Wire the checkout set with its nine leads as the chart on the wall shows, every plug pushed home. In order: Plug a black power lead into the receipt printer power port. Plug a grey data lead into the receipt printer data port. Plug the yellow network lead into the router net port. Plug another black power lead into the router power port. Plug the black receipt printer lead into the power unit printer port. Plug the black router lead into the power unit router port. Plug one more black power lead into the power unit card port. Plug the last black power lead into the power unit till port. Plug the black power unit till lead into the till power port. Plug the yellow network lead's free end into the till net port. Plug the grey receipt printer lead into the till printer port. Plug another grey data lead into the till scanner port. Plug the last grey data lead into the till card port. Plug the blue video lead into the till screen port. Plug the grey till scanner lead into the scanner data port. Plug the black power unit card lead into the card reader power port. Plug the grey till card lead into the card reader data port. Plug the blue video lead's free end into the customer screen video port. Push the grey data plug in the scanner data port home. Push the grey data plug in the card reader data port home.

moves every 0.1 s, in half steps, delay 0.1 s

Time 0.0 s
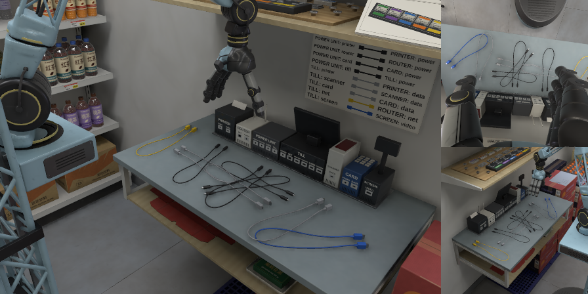C530 R515618531499600500424499565152t500408676i530590678m500590678r470590678e429481495

hold
Ri500503499r500503499
Ri500513494r500513494
Ri500520490r500520490
Ri500528483r500528483
Ri500522485r500522485
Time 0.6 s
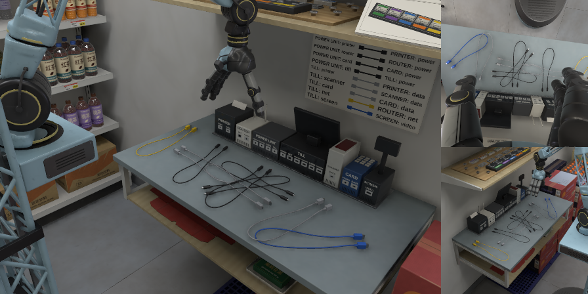C530 R515618531499600500424499565152t500408676i530610668m500590678r470610668e429481495

Ri500512491r500512491
Ri500506495r500506495
Ri500503497r500503497
hold
Rt500504500m500497500
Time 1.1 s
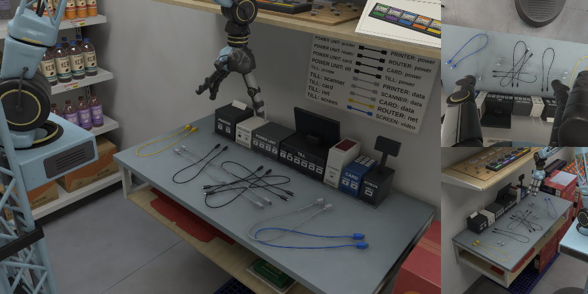C530 R515618531499600500424499565152t500407676i530622659m500590678r470622659e429481495

R500502500t500507500m500493500
R500504500t500510500m500490500
Rt500510500m500490500
Rt500510499m500490499
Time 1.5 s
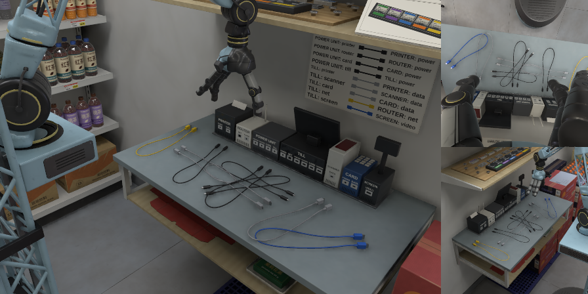C530 R515619531499600500424499565142t500416676i530621660m500581679r470621660e429482495

Rt500508499m500490499
Rt500507499m500489499
Rt500506500m500489500
Rt500507500m500489500 B500500496
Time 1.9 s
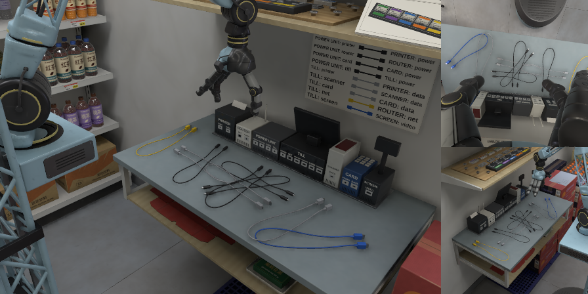C530 R515619531499600500424499565119t500426676i530621660m500568678r470621660e429482495

Rt500508500m500489500 B500500489
Rt500508500m500489500 B500500482
Rt500509500m500489500 B500500475
R500500498t500509500m500489498 B500500468
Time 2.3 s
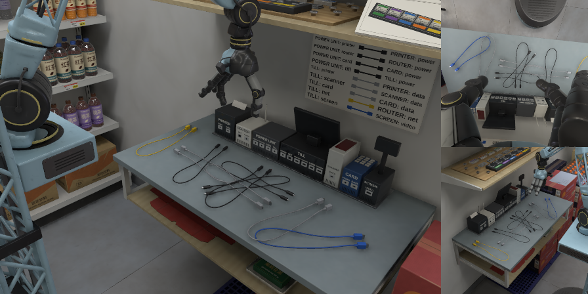C530 R517619526499600500426500567098t500434676i530621660m500555678r470621660e430482494

Rt500509500m500488492 B500500461
R502500498t500509500m500488488 B500500455
Rt500509500m500489485 B500500449
Rt500509500m500490490 B500500444
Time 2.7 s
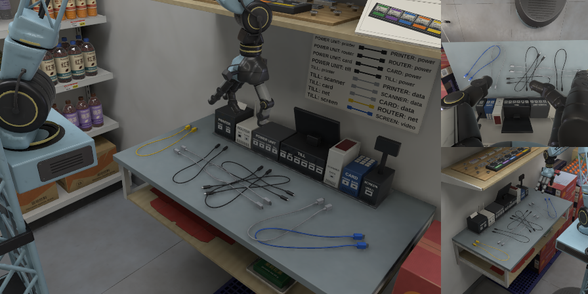C530 R523619507499600500435500576072t500443676i530621660m500539668r470621660e432482487

Rt500510495m500490494 B500500439
R500498498t500511490m500490498 B500500434
Rt500511486m500494500 B500500430
R500500498t500510486m500495500 B500500427
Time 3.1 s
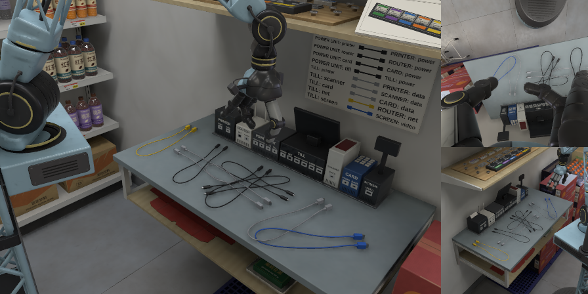C530 R528618473499600500452499588044t500458668i530621660m500526660r470621660e435482472

Rt500510490m500496500 B500500425
Rt500508495 B500500422
Rt500507499 B500500421
Rt500506501 B500500420
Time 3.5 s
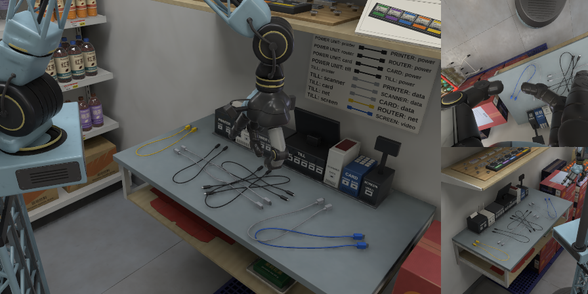C530 R526619437499600500474499597030t500469657i530621660m500522660r470621660e435482456

Rt500506501 B500500420
Rt500502500m500498499 B500500420
Rt500505498i500501499m500491496r500501499 B500500421
Rt500502500i500504496m500500501r500504496 B500500423
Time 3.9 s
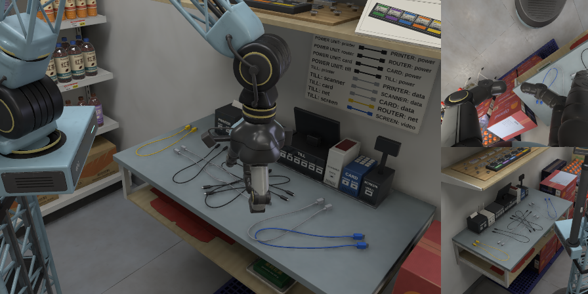C530 R516619405499600501495499600024t500473658i530621660m500521659r470621660e432482445

Rt500502499i500503497m500498499r500503497 B500500425
Rt500501501i500505496m500505502r500505496 B500500428
Rm500503501 B500500432
B500500437
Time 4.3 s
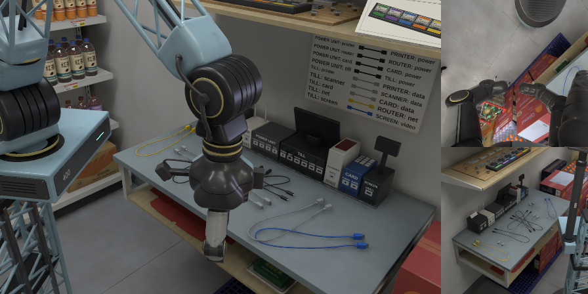C530 R499619374500600501517499599021t500476658i530622660m500520659r470622660e426482432

B500500441
B500500446
R500500502 B500500452
B500500458
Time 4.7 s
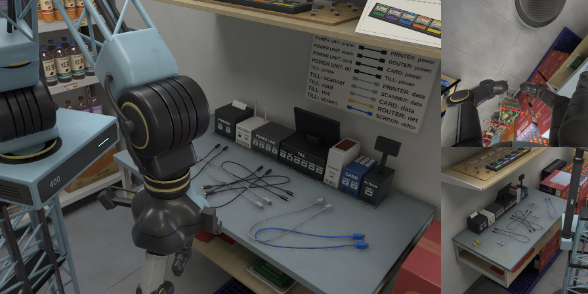C530 R481619353500600501533499594022t500476658i530625657m500521660r470625657e419482422

B500500464
B500500471
B500500478
R502500502 B500500486
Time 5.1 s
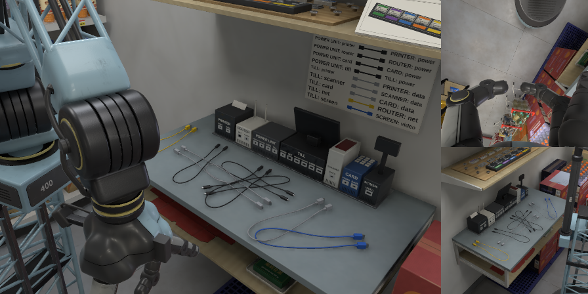C530 R469619343500600501543499590022t500476658i530625657m500521660r470625657e413482417

B500500493
R502498502 B504500498
B514500500
B528500501
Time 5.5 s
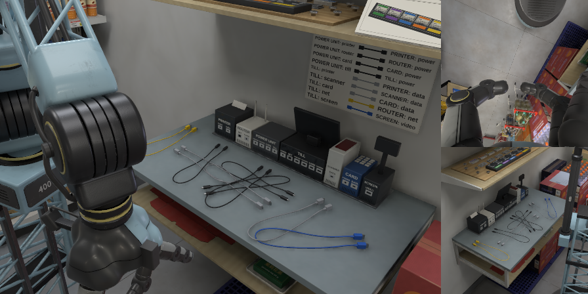C530 R468618341500600501544499590022t500476658i530625657m500521660r470625657e413482416

B541500501
B551500501
R502502500 B557500501
B561500501
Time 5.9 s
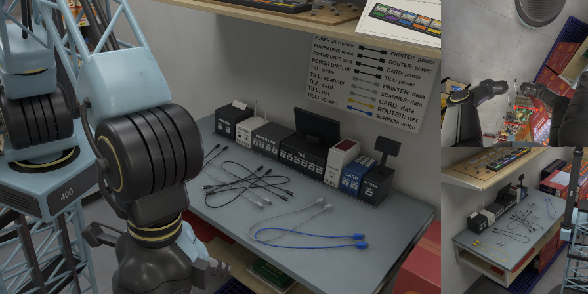C530 R488618331500600501544499590022t500476658i530625657m500521660r470625657e433482406

B561500501
B558500501
B551500501
B541500500
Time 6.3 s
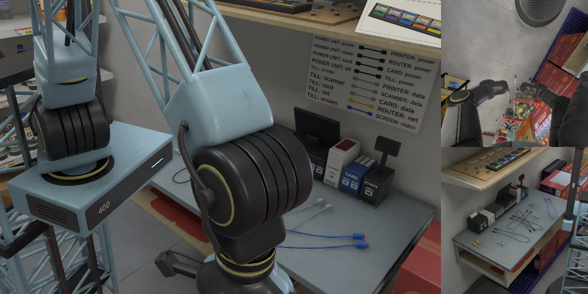C530 R508619322500600501544499590022t500476658i530625657m500521660r470625657e450482398

B529500500
B515500500
B504500503
B500500510
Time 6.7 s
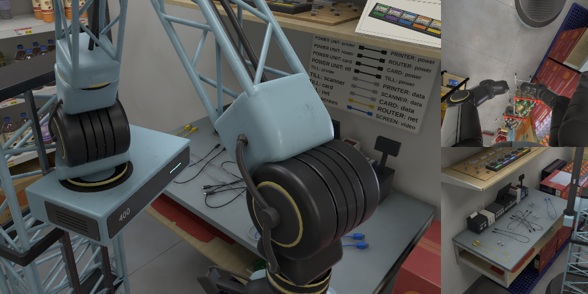C530 R518619318500600501544499590022t500476658i530625657m500521660r470625657e462482392

B499500519
B499500527
R502500502 B500500536
B500500544
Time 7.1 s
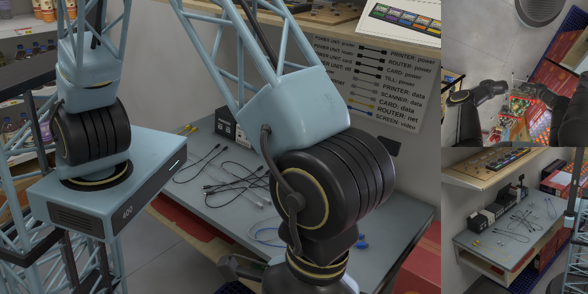C530 R525619324500600501538499592022t500476658i530625657m500521660r470625657e464482394

R502500502 B500500551
B500500558
B500500564
R500500502 B499500569
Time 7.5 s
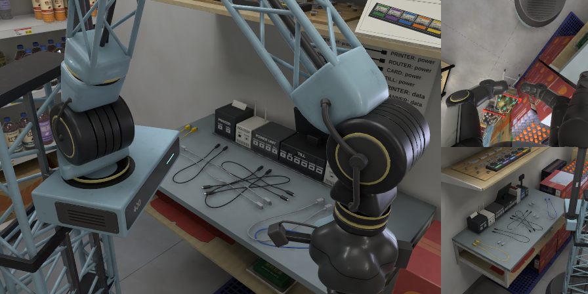C530 R543619342500600501523499597022t500476658i530625657m500521660r470625657e471482401

B500500573
R500498502 B500500575
B500500577
B500500578
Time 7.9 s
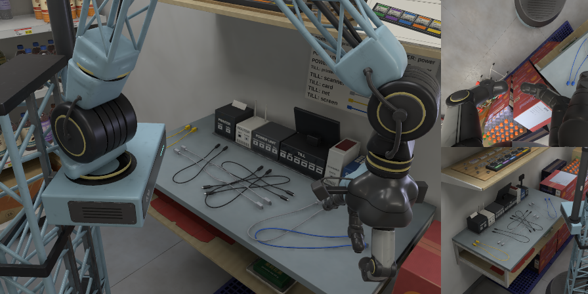C530 R562619372499600501501499600022t500476658i530625657m500521660r470625657e479482413

B500500578
B500500576
B500500574
B500500571
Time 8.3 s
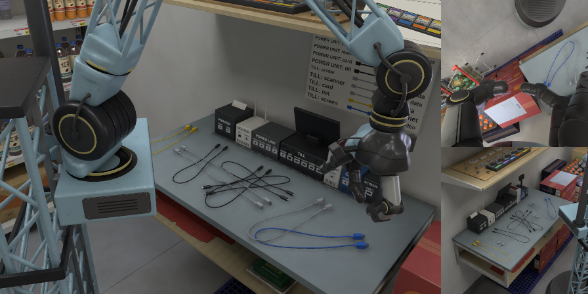C530 R575618411499600500476500597022t500476658i530625657m500521660r470625657e484482431

B500500566
B500500560
R500500498 B500500554
B500500548
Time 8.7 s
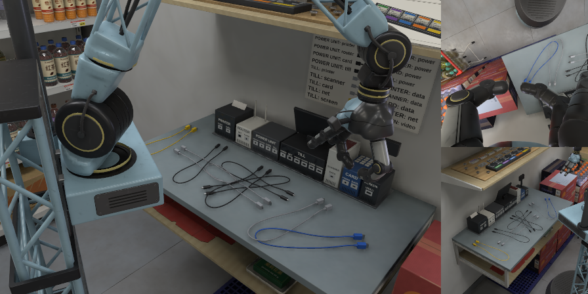C530 R578618437499600500460500592022t500476658i530625657m500521660r470625657e485482441

R500500498 B500500540
B500500532
R500500498 B500500523
R500500498 B500500514
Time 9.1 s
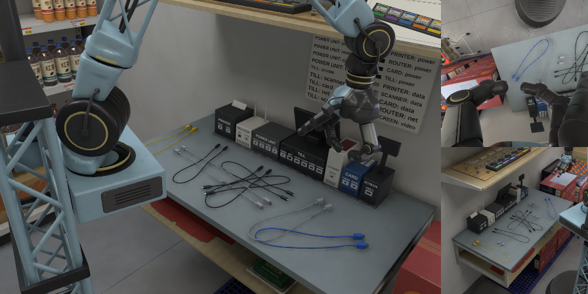C530 R577618454499600500450500587022t500476658i530625657m500521660r470625657e485482449

R499500496
hold
hold
hold
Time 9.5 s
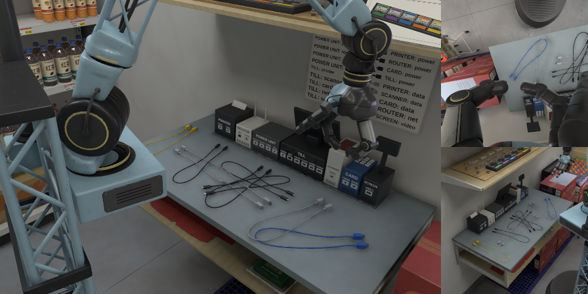C530 R577619456499600500449500586022t500476658i530625657m500521660r470625657e484482451

hold
R500504500
R500514500e500514500
R500526500e498528500
R500538500e498540500
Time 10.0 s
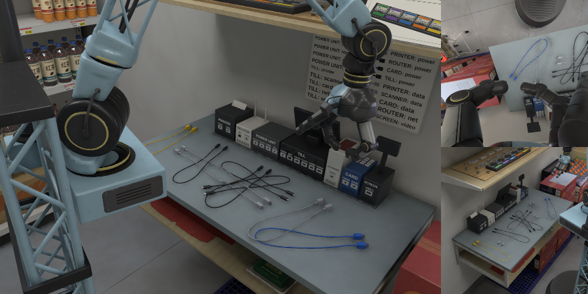C530 R577620456499600500449500586022t500476658i530625657m500521660r470625657e485483450

R500548500e502544500
R500554500e506546499
R500548500e504544499
R498542500e500542500
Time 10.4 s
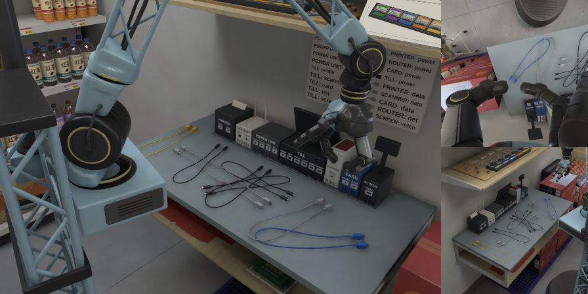C530 R577630456499600500449499586022t500476658i530625657m500521660r470625657e485492450

R498540500e498542500
R500544500e500542502
R500540500e500542500
R500540502e500542500
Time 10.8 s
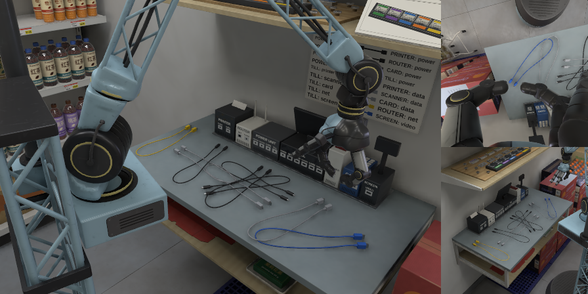C530 R577640456499600500449499586022t500476658i530625657m500521660r470625657e485503450

R500542500e500542500
R500542500e500542500
R500542500e500542500
R498540500e498542500
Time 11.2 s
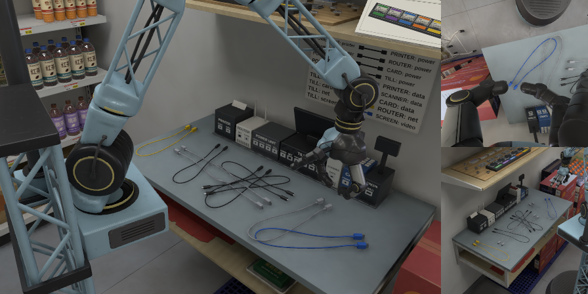C530 R577649456499600500449499586022t500476658i530625657m500521660r470625657e486512450

R500532500e494540501
R500520500e492530499
hold
hold
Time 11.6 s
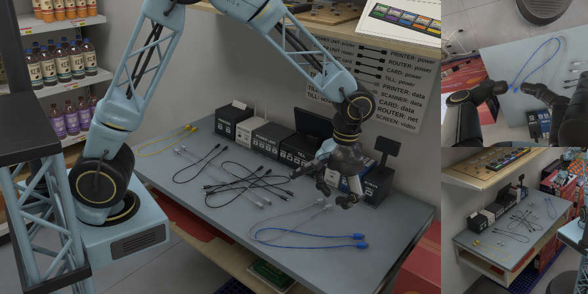C530 R577655456499600500449499586022t500476658i530625657m500521660r470625657e484518450

hold
hold
hold
R495486509502498500500
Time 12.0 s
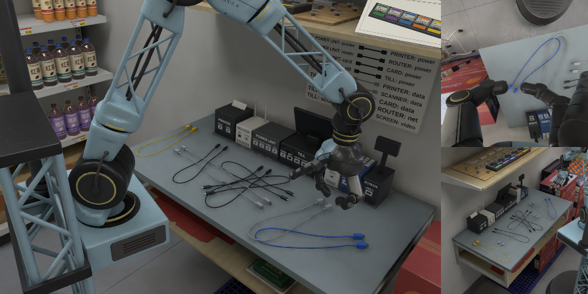C530 R577655456499600500449499586022t500476658i530625657m500521660r470625657e484518450

R490476524506498497500
R478486552513496494500
R468508578521492491500
R462522593522490488500
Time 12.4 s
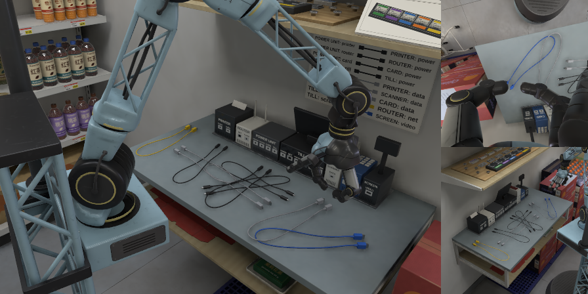C530 R575652462502600505447497585022t500476658i530625657m500521660r470625657e480516450

R459530598522490486500
R457532600522492484500
R457532600520492485500
R455532600518494485500
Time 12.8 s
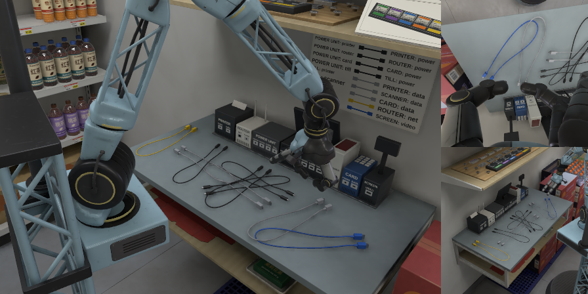C530 R567658483510597520441490580022t500476658i530625657m500521660r470625657e475514451

R456530602518494485500
R454528605516494485500
R454528605512496484500
R454530607510496484500
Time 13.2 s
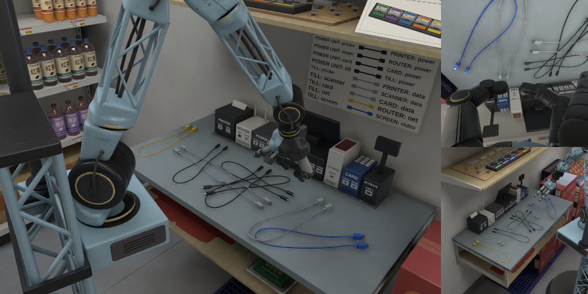C530 R558664505520593532437487576022t500476658i530625657m500521660r470625657e474514452

R454530607508496487500
R460526593506496489500
R466522580505498491500
R471520572503498493500
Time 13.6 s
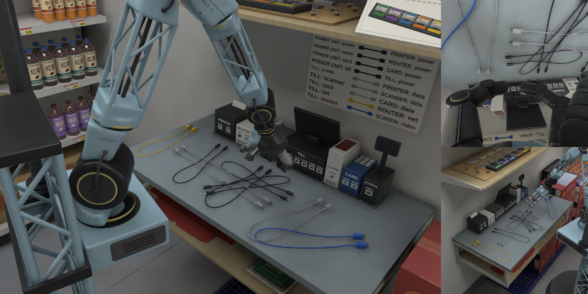C530 R549670526528589536434491574022t500476658i530625657m500521660r470625657e477516457

R476518563501498494500
R478514554
R479514548499500496500
R481514546499500496500
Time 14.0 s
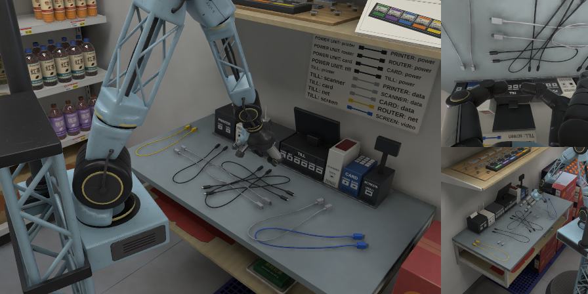C530 R544674540531587537433493574022t500476658i530625657m500521660r470625657e480517466

R481514548497498496500
R483512545
R483510543498500498500
R484512541498500498500
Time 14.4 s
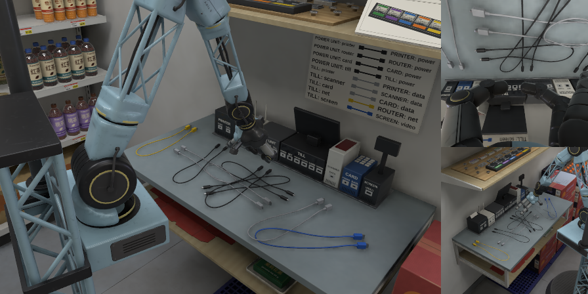C530 R539677551533587536432495573022t500476658i530625657m500521660r470625657e477519480

R482512541497498496500
R484512541495498497500
R485510543
R481512546496498501500
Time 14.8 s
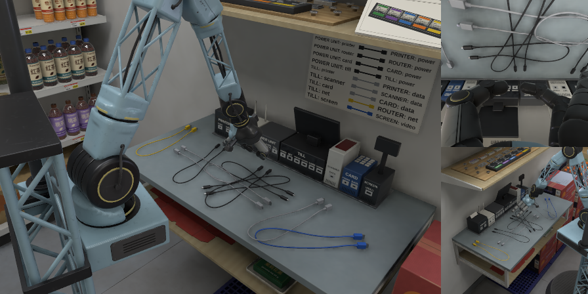C530 R537680558534587534432498573022t500476658i530625657m500521660r470625657e474521488

R483512543496498501500
R485510543496498501500
R485510543496500501500
R483512547494498501500
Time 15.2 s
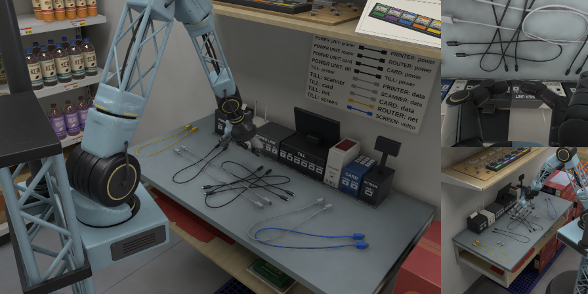C530 R533682568533589533431499572022t500476658i530625657m500521660r470625657e468523501

R480510552494496501500e459520559
R480510552494496503500e468520552
R482510553495496505500e471522549
R475514573491492509500e474530555
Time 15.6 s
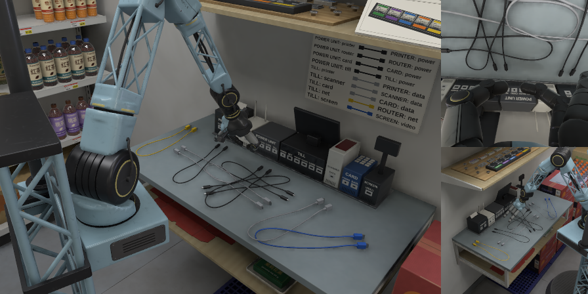C530 R529684578531590530429501571022t500476658i530625657m500521660r470625657e459527513

R470514592490488514500
R468510602489486518500
R468504602488484524500
R469502598487482531500e525550553
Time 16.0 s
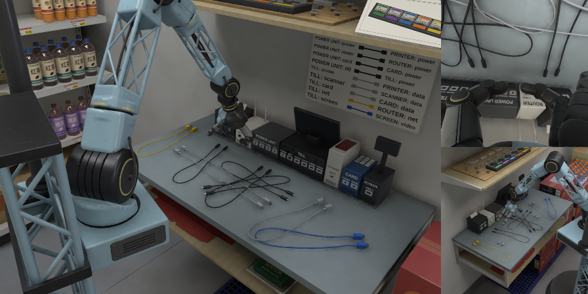C530 R523687596520595525424499565022t500476658i530625657m500521660r470625657e455535525

R472502594487482532500
R475506585487484532500
R481510572489486532500
R490516548494490525500
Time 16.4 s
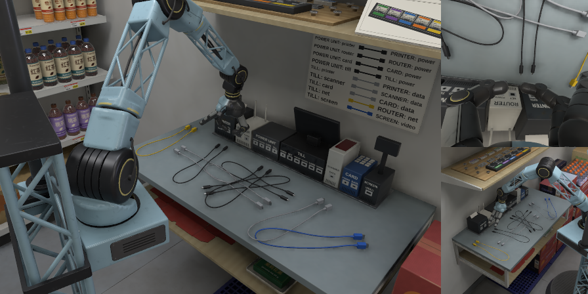C530 R516688616496599515418488556022t500476658i530625657m500521660r470625657e462547537

R494520527498494514500
R496514511501498508500
R499506504501500504500
hold
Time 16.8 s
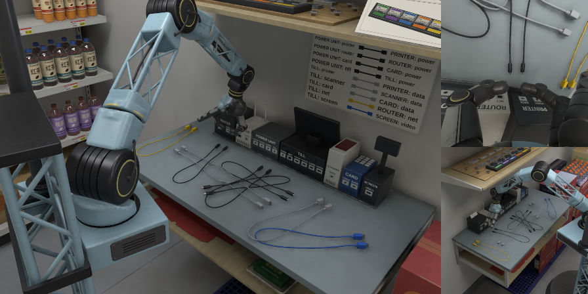C530 R514691624483598511417479552022t500476658i530625657m500521660r470625657e469556542

hold
hold
hold
R500498500e493504497
Re491510495
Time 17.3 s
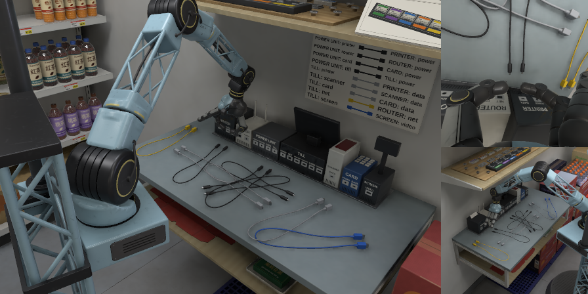C530 R514692624482598511417479552022t500476658i530625657m500521660r470625657e469556542

Re492514491
Re492516489
Re492518487
Re492520487
